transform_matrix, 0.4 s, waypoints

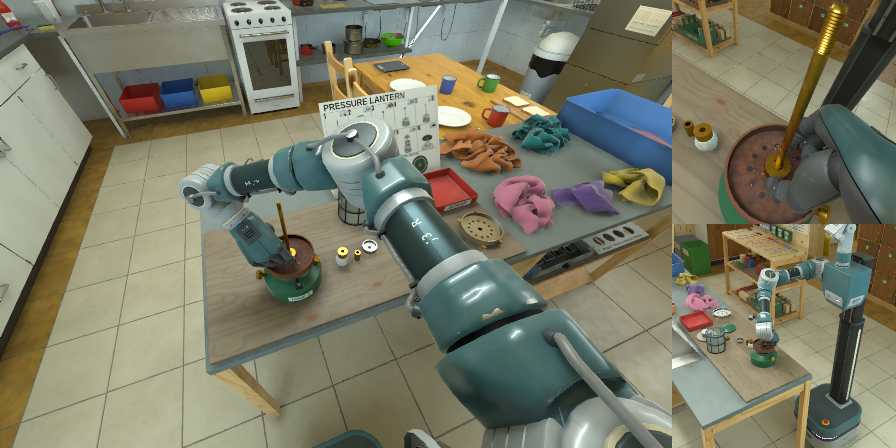R 506 -47 121, 11 -41 -91, -97 -24 -1, 11, tips 15 28 124, 17 64 124, 6 45 63, -10 43 56, -22 42 51. Base. Head -20 48. Camera 129 -28 626, 63 -23 -74, -34 -94 0
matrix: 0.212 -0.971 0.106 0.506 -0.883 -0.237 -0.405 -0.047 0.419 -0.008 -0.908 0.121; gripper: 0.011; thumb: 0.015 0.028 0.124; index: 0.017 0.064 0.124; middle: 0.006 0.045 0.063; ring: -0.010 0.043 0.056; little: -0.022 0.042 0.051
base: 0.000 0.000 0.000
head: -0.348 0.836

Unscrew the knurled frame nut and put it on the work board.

matrix: 0.761 -0.542 0.356 0.503 -0.493 -0.840 -0.225 -0.049 0.421 -0.004 -0.907 0.119; gripper: 0.000; thumb: 0.016 0.043 0.120; index: 0.018 0.052 0.121; middle: 0.006 0.044 0.063; ring: -0.010 0.042 0.056
